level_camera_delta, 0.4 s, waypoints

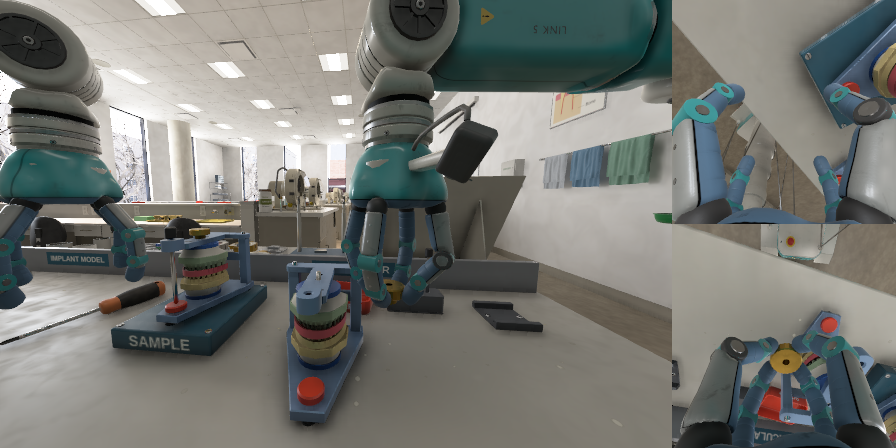R 52 81 204, -1 100 0, -81 -1 58, 24, tips 0 -17 123, 19 0 123, 0 21 123, -18 0 123. L -281 79 236, 1 100 0, -10 0 99, 96, tips 0 55 123, 54 0 123, 0 -54 123, -55 0 123. Base. Camera 207, 0 11 99, 100 0 0

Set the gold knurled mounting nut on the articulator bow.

R438466549501481500485t500512494i485500493m500483492r516500492 L500500500500500500501t500500500i500500500m500500500r500500500 B500500500
